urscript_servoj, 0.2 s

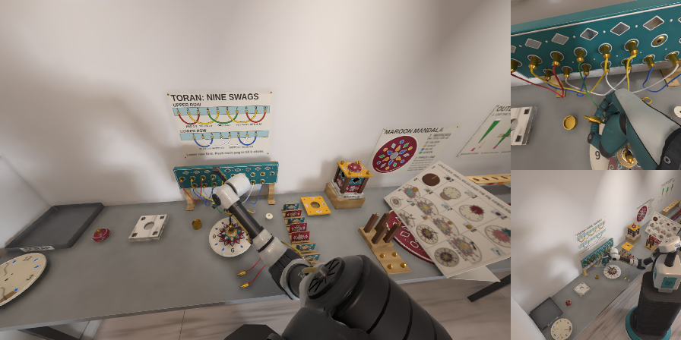R joints 20 20 98 20 -83 80, 557 -314 142, 33 60 -73, 49 -77 -41, 2, tips 18 34 106, 18 57 108, 7 45 63, -10 43 56, -22 42 51. Torso joints 417. Base. Head -45 35. Camera 57 -67 717, 58 -58 -58, -71 -71 0
servoj([0.3453, 0.3432, 1.7131, 0.3435, -1.4508, 1.3914])
rq_move(250)
set_thumb([0.018, 0.034, 0.106])
set_index([0.018, 0.057, 0.108])
set_middle([0.007, 0.045, 0.063])
set_ring([-0.010, 0.043, 0.056])
set_little([-0.022, 0.042, 0.051])
set_torso([0.417])
set_base([0.000, 0.000, 0.0000])
set_head([-0.7843, 0.6101])

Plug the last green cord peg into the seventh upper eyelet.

servoj([0.3456, 0.4027, 1.7555, 0.3638, -1.5502, 1.6611])
rq_move(255)
set_thumb([0.018, 0.038, 0.104])
set_index([0.020, 0.052, 0.105])
set_ring([-0.011, 0.042, 0.056])
set_little([-0.021, 0.042, 0.051])
set_base([0.000, 0.000, 0.0001])
